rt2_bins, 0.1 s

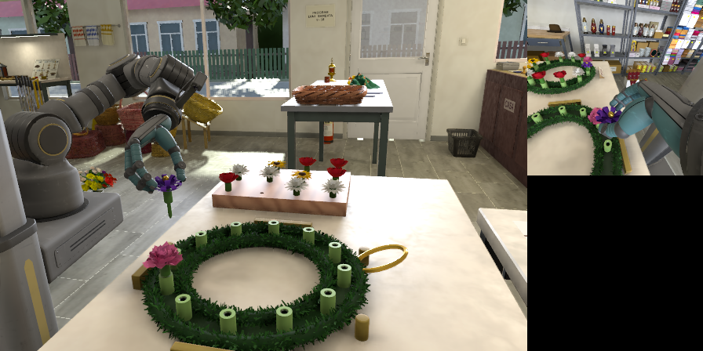R -126 -353 131, -38 -50 -77, -79 61 0, 36, tips 13 14 104, 18 63 105, 4 63 106. Base. Camera -664 -597 317, 94 16 -31, 16 -99 -3

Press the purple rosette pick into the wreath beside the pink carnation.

0 128 128 124 128 128 128 187 128 128 128 128 128 128 128 128 128 128 128 128
